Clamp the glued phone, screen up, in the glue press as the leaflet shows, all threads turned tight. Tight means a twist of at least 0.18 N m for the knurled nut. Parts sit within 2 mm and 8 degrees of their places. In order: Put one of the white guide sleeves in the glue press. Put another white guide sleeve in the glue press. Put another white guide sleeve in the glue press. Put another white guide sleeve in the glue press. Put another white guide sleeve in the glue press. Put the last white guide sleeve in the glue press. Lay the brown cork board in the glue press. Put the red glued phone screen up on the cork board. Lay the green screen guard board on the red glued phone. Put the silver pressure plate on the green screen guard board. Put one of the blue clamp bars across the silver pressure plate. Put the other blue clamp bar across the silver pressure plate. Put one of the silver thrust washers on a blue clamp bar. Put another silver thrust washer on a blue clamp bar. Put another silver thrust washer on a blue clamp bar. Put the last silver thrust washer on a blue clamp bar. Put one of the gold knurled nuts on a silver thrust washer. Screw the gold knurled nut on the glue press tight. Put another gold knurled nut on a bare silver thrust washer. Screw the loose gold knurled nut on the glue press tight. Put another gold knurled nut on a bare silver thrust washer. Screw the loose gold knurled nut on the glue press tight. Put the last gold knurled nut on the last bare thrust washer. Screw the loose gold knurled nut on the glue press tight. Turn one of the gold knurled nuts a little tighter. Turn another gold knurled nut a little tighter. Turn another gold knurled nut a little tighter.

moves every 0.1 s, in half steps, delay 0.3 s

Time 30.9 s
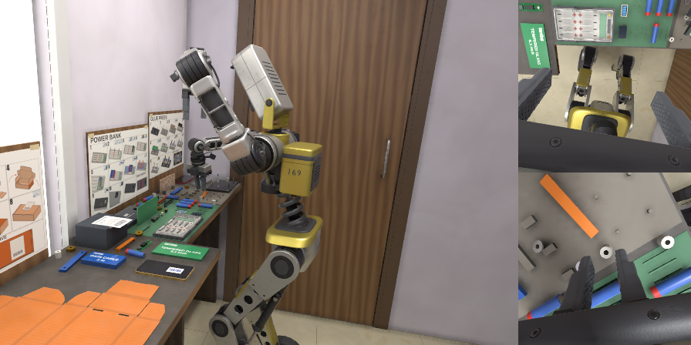C513 R441615633510598517586500449025e494556666 L444526564500600500537500593110e455487494

R500540500
R500530500
R500520500
R500514500
R498508499
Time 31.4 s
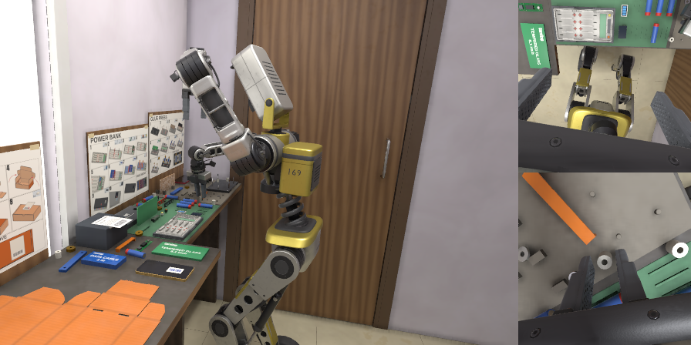C513 R442624633510598517586500449025e494560665 L444526564500600500537500593110e455487494

hold
R500500500
R502500501497500501484
hold
R500500500500500500500
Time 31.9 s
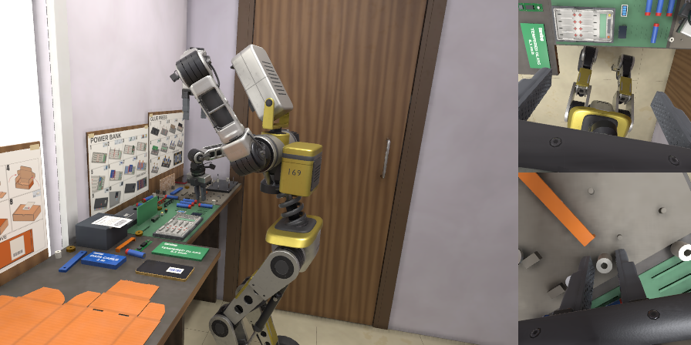C513 R441627633510598518586500449025e494561665 L444526564500600500537500593110e455487494

hold
R500498500
R500488500
R501472503
R505450511
